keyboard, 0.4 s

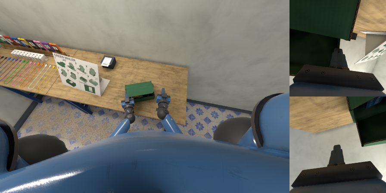R 143 711 403, 12 32 94, -98 -8 16, 0. L -146 757 397, -20 20 96, -98 2 -20, 2. Base. Camera 879, 0 90 44, 100 0 0

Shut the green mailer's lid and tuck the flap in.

R> a16 r18 w33 k18 e1 j8 L> x2
